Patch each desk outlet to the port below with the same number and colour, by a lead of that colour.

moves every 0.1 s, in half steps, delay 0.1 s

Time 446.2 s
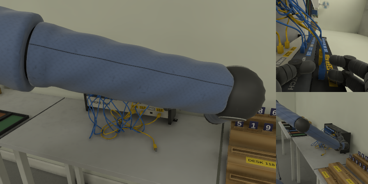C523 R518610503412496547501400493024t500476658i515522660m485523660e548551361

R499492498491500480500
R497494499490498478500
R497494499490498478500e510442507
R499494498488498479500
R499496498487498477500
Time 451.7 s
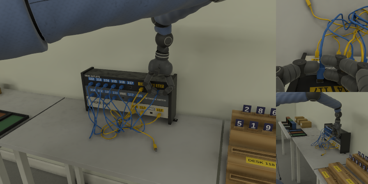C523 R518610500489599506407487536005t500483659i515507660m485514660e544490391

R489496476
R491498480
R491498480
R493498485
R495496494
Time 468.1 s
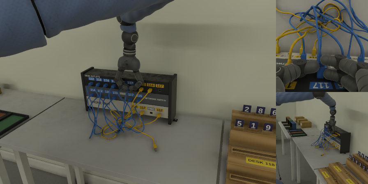C523 R483610516491600503406491533004t500483660i515506659m485514661e530487419

Rt500494500i500514501m500507499
Rt500494500i500514501m500508499
R497492497t500495500i500508501m500506500
R493478485t500498499i500503500m500502500
R488458468t500498499i500502500m500502500
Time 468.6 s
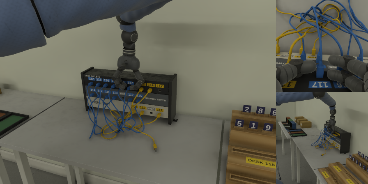C523 R483609516492600503406491533022t500477659i515521660m485522660e530487419

R480444441i500502500e519472456
R478444418500502500500t500498500i500503500m500502500e529476438
R487462409500516500500i500502500e536492429
R500486410498534501500m500501500e537510428
R516502411497550499500e539520423
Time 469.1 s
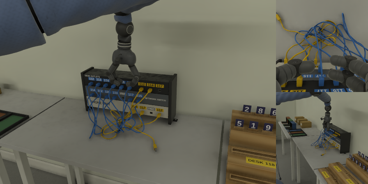C523 R479598498492600505409491541027t500475658i515524660m485524660e536481405

R530508412499562498500e539526416
R545508416499572498500e538528410
R555506422499576498500e531526415
R561506430498578496500e525524425
R562506439498578496500e522524428
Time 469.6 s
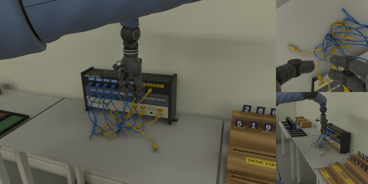C523 R491600476498600508449492586027t500475658i515524660m485524660e546487383

R562512443497580497500e516522440
R562520447497580497500
R556534450496580495500
R550550455496580495500
R536568468497580497500e505532496
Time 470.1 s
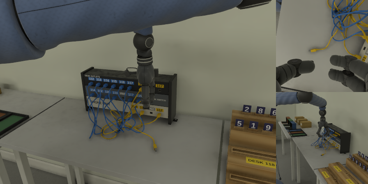C523 R507607462505600505520495598027t500475658i515524660m485524660e551493367

R523584478497578497500e502530514
R510592489497572497500e500532529
R504590494497564499500e497536532
R501558497499540498500
R498526496500518500500
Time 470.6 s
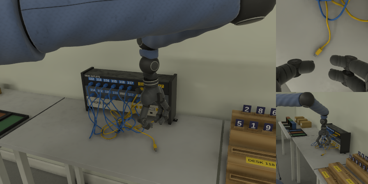C523 R513630458507600497575497566027t500475658i515524660m485524660e551501371

R497508497502508499500
R497508497500506500500
R493510503500504500500e501530502
R494510505500504500500e505556491
R497510499500504500500e507570481
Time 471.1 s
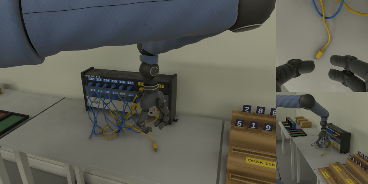C523 R512634458506600496579497561027t500475658i515524660m485524660e551505373

R502508495500506500500
R500510496500506500500
R499506503502504499500e501578478
R498508501500504500500e500600471
R505514496500506500500e498604468
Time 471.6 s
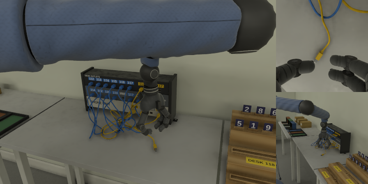C523 R512636459506600496582497558027t500475658i515524660m485524660e551516370

R506526493500506500500e495590476
R501542493499506498500e494574487
R498534496e495550494
R496516500e497520499
hold
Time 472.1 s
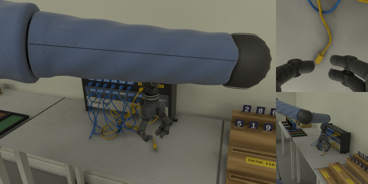C523 R513644458506600495584498554027t500475658i515524660m485524660e550534367

hold
R497512497e501496502
R497530497498500501500e500494509
R497540499497500503500e499492516
R498540501e499490516
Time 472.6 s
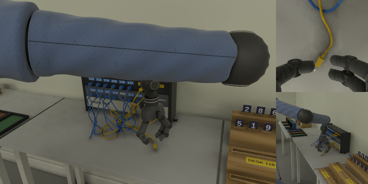C523 R512648458505600495584498555027t500475658i515524660m485524660e550534368

R499532498
R499520498500500500500
R506508499
R513500505
R518498505
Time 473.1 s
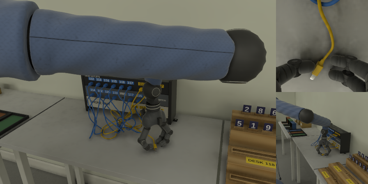C523 R514655458505600493584500555027t500475658i515524660m485524660e550533371

R518498505
R513500505
R509504505
R503504501
Ri500502502
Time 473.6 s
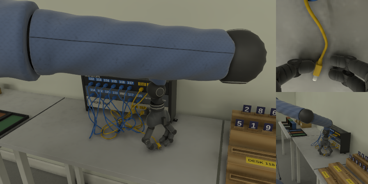C523 R517656460504600494584500555026t500475658i515523658m485524660e550533371

Rt500500501
Ri500503503
hold
R493500499t500499501i500504503
R488498499
R487502500t500499501i500505503
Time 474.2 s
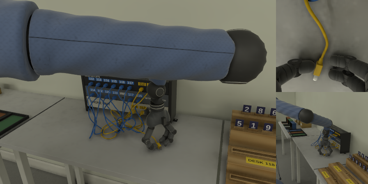C523 R517656460504600494584499555026t500475658i515523659m485524660e550533370

R490504498i500504503
R493506499t500504500i500498502m500496500
R495506498t500505500i500496501m500495500
Rm500495500
Rt500503500i500496501m500495500
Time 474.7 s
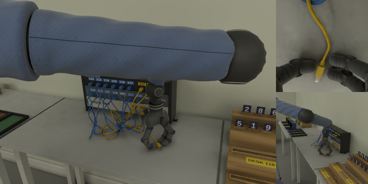C523 R516656460504600495584499554020t500478658i515522659m485520660e550534371

Ri500497501m500495500
Rt500502501i500497502m500495500
Rt500502501i500497502m500495500
Rt500503501i500497502m500495500
Rt500503501i500497502m500495500
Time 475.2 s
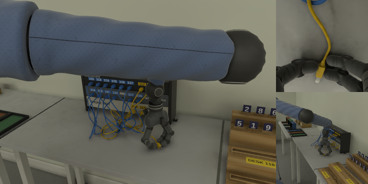C523 R516656460504600494584499554011t500481658i515517659m485514660e550534371

Rt500498501i500497502m500499500
Ri500496501m500501499
Ri500496501m500501499
Ri500496501
hold
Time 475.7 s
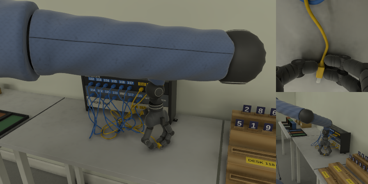C523 R516656460504600494584499554010t500481658i515513659m485513660e550534371

Rt500499501i500497502
Ri500497502
Ri500497501
Ri500496501
hold
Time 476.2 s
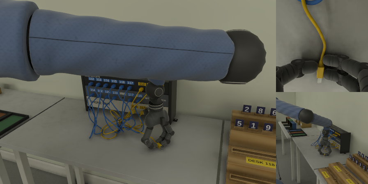C523 R516656460504600494584499554009t500481658i515510659m485514660e550534371

Rt500501500i500501501
Rt500509497i500496498m500493497
Rt500517491i500490494m500487493
Rt500521488i500484492m500483490
Rt500520488i500484492m500483490
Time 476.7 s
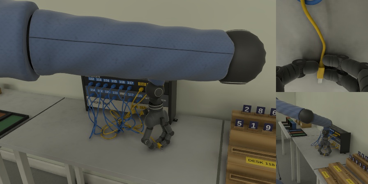C523 R516656460504600494584499554005t500483657i515510658m485513660e550534371

R497500497
R497492497500498500500
R497480499500494500500
R497464503500488500500e503472505
R497452508499484498500t500520487i500484491m500482490e503458512
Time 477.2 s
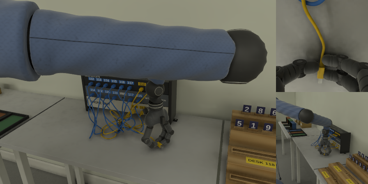C523 R516654460504600494582500557005t500484658i515509659m485512659e550533370

R498450514499484498500e501462517
R499458516498486501500e500476513
R499474512e499486512
Re499494507
hold
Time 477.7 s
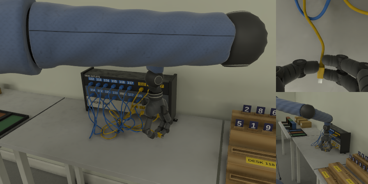C523 R516645463505600494576500566004t500484658i515509659m485512659e550525373

hold
R493478503502486499500e501484502
R485460507504470498500e502462504
R481446511504454498500
R478444510504442498500
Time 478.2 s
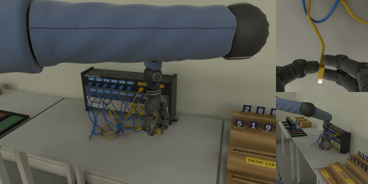C523 R515640464506600497566498576004t500484658i515509659m485512660e551520374

R481444511504432500500
R483446510505430502500
R483446512505428502500e505478478
R485448511505428502500e505478478
R486450513505428502500e506486475
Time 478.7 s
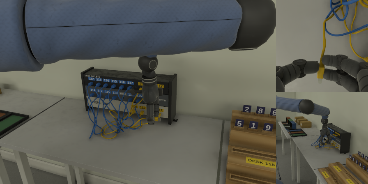C523 R510626468506600505509494599004t500484658i515509659m485512660e551515370

R489452514506428504500e504490474
R494452516504428505500e502486481
R497450517504428505500e500488487
R497450523503428505500e501486497
R501456530503428505500e497486512
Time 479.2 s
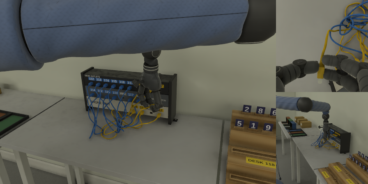C523 R509614472497599511446489584004t500484658i515509659m485512660e552510365

R506460541501428506500e495482528
R512466545503434507500
R511478534511458519500
R506488522519484533500
R507496510525496546500
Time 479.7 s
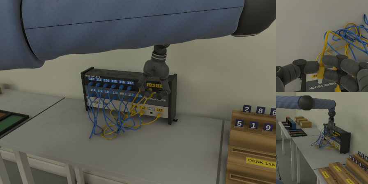C523 R511606482480597511414477545004t500484658i515509659m485512660e551507369

R507498510531498554500
R508502512533500557500
R508504512534500559500
R509506511535498561500
R509506509534498559500
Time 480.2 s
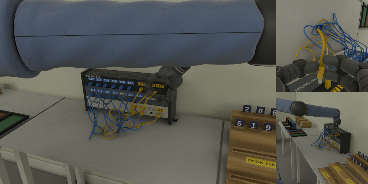C523 R511606487437570533436429530004t500484658i515509659m485512660e553517350

R507506506529500553500
R504504505523500545500
R504506505521500541500
R503504505518500536500e496546511
R500506504517500532500
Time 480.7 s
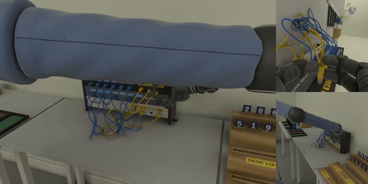C523 R513606489416533542469406512004t500484658i515509659m485512660e553528346

R500504504515500528500e492552512
R500506504513500529500
R500504509513500529500e486572522
R501506511513500527500
R502506514513500523500
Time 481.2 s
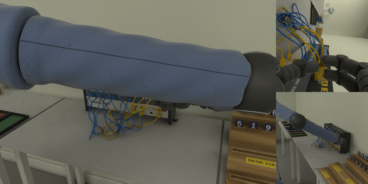C523 R514607492410503543496400498004t500484658i515509659m485512660e551541350

R505510520508502516500
R509508529
R504502522
R500498509
hold
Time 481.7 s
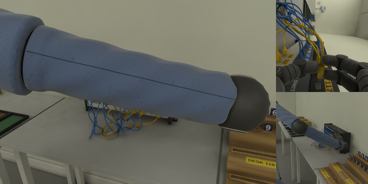C523 R516609497410492543505400493004t500484658i515509659m485512660e547554355

hold
R499498507500494500500
R500498513500488500500
R500498513
R502496508
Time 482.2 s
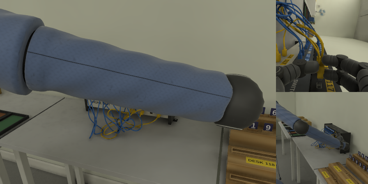C523 R516609499408492539506400493004t500484658i515509659m485512660e547555360

R500494504
R500494504
R500496504
R498498505499498498500
R498496505
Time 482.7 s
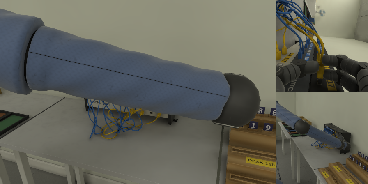C523 R517609501408492539506400493004t500484658i515509659m485512660e546555362

R500496504500500500500
R499496507500504500500
R500496509502508499500
hold
hold
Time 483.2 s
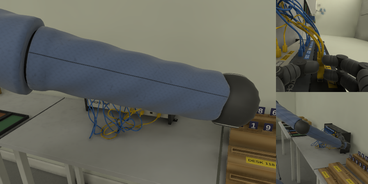C523 R517610502409492541505400493004t500484658i515508659m485512660e546555362

R499494503
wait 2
R501494506500504500500
R502494510500506500500
R505496511500508500500
R506496513500508500500
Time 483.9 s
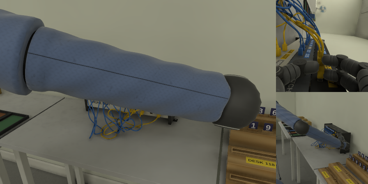C523 R518610503410492543505400493004t500484658i515509659m485512660e546556361

R507496515502506499500
R505496515502504499500
R505494515
R507494519
R507494521
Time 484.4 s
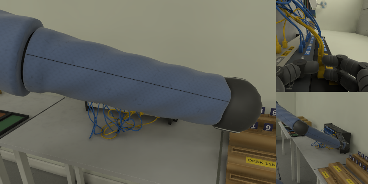C523 R518610504412493547505400493004t500484658i515509658m485513660e546556360

R509494524
hold
hold
R504494509
R500494500t500521487
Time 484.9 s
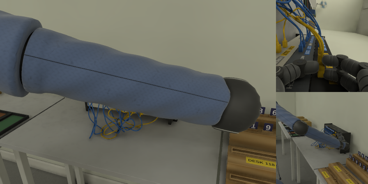C523 R518610504412493547505400493005t500484658i515509658m485513660e546557360

R497496499t500515491i500490495m500488493
Rt500504497i500502499m500499497
Rt500495501i500510502m500507500
Rt500494501i500512502m500508500
Rt500493501i500511502m500508500
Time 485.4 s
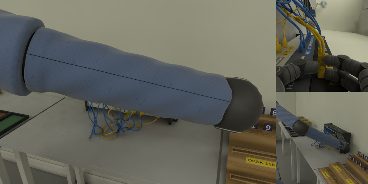C523 R518610504412493547505400493006t500484658i515511658m485514660e546556359

Rt500497501i500505501m500507501
Rt500499500i500501500m500506501
R497494499t500501500i500499500
R497494497
R497496493
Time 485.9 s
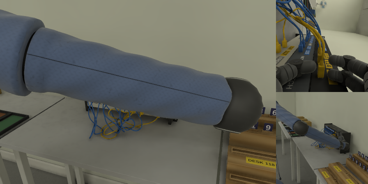C523 R518610504412492547505400493022t500477659i515521660m485522660e546556359

R496498491
R494496492m500498500
R495496494m500497500
hold
hold
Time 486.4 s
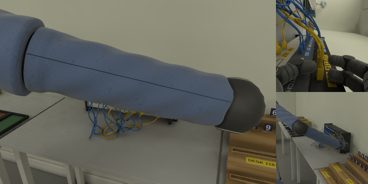C523 R518609503412492547505400493021t500478659i515521660m485522660e547556357

Rt500505500i500495500m500495500
Rm500495500
Ri500495500m500495500
Rt500498500i500495500m500495500
Ri500495500m500495500
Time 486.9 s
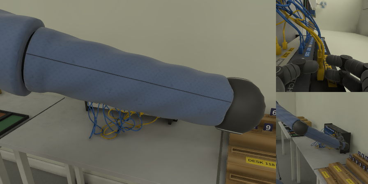C523 R518610503412492547505400493012t500482659i515516660m485516660e547556357

Ri500495500m500495500
Ri500495500m500500499
Ri500495500m500501500
Ri500495500
Ri500494500
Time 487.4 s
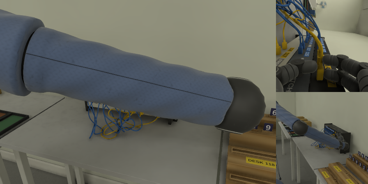C523 R518609503412492547505400493010t500479659i515509661m485514660e547556357

Ri500494500
Rt500506497i500496497m500496498
Rt500515493i500490493m500490495
Rt500521488i500485489m500484491
Rt500522487i500483489m500483491
Rm500482490
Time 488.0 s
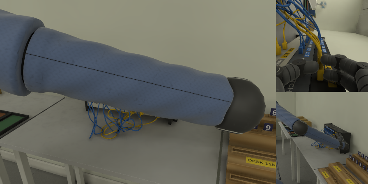C523 R518610503412492547505400493003t500483658i515506660m485513659e547556357

Ri500484489
Rt500521486
Ri500484489
Rm500481490
hold
R498494501
R500496504
R500496509
R501496511
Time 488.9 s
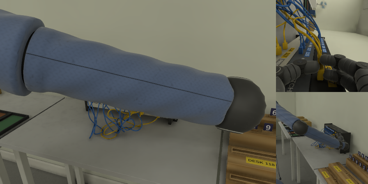C523 R518610502412493547505400493002t500484658i515505660m485512660e547556357

R502496514
R505496515
R506494517
R505496520
R506496523
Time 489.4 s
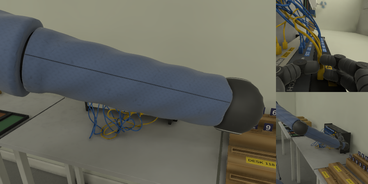C523 R518610503412493547505400493002t500484658i515505659m485512660e546556358

R508496527
hold
R508496527
hold
hold
R502496514
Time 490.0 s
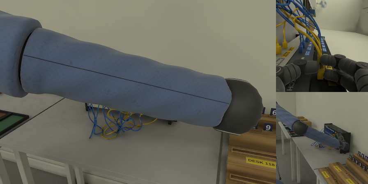C523 R518610503413492548505400494002t500484658i515505659m485513660e546557359

R498496501
R497496499
R496496500
hold
R495494503
